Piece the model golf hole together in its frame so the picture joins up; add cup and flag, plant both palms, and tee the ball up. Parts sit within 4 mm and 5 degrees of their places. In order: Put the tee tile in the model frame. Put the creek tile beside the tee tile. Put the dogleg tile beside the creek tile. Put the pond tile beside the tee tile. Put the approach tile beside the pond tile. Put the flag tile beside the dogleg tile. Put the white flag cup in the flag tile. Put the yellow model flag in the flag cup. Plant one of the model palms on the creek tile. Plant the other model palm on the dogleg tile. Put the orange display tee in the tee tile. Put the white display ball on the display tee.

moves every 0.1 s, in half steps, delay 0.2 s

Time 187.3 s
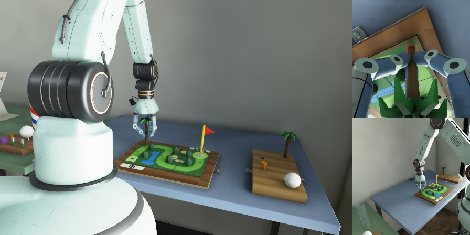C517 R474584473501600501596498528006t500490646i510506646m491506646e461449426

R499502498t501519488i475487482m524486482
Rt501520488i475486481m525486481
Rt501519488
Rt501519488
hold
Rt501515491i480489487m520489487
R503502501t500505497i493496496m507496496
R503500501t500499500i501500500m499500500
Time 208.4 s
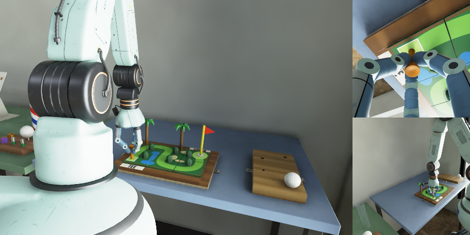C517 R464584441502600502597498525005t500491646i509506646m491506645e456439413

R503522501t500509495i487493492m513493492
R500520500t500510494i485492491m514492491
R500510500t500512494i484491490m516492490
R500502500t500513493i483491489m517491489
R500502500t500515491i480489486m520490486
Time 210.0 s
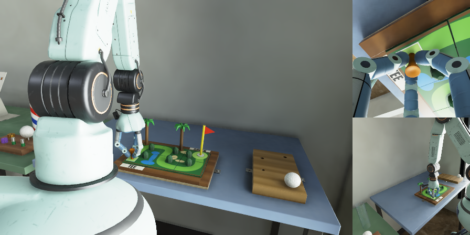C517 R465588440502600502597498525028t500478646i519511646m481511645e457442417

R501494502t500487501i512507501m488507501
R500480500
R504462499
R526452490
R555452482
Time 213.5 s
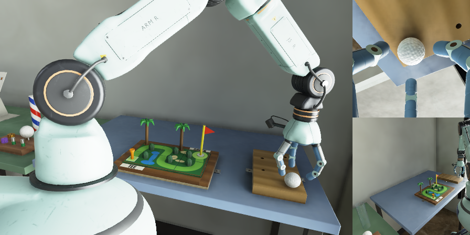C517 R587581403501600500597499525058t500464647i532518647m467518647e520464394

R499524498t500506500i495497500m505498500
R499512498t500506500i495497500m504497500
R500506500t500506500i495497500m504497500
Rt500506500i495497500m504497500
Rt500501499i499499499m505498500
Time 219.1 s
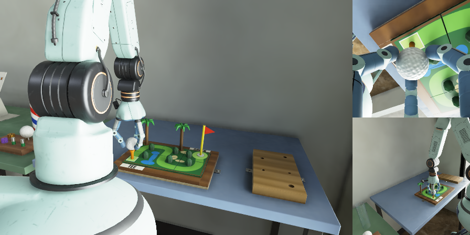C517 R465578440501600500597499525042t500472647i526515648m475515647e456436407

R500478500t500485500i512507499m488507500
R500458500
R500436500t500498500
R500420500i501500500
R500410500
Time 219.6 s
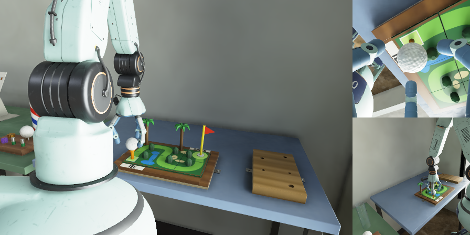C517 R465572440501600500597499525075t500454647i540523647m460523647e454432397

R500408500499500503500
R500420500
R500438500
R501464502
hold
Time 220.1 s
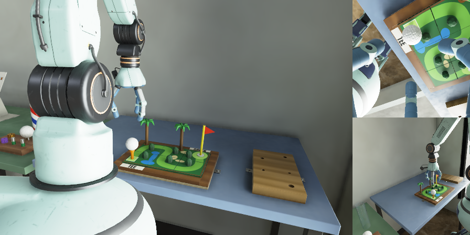C517 R465549440500600501597500525076t500454647i540523647m460523647e449428376

hold
R500502500
hold
hold
hold
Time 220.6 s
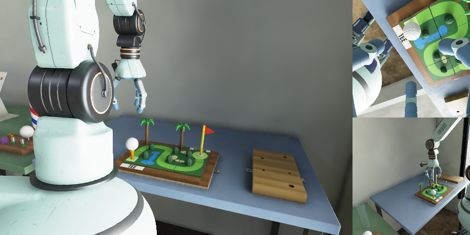C517 R465546440500600500597500525076t500454647i540523647m460523647e449428375

hold
hold
hold
hold
hold
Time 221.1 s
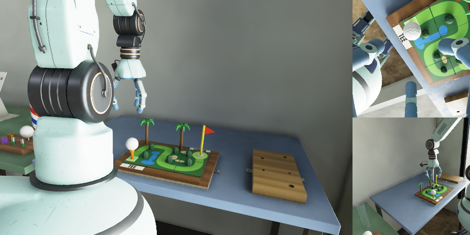C517 R465546440500600500597500525076t500454647i540523647m460523647e449428375

hold
hold
hold
hold
hold
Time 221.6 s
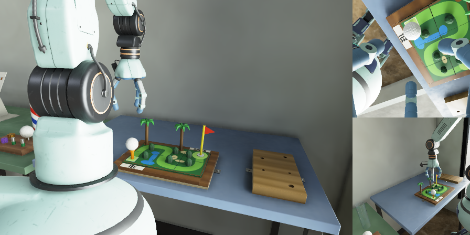C517 R465546440500600500597500525076t500454647i540523647m460523647e449428375

done
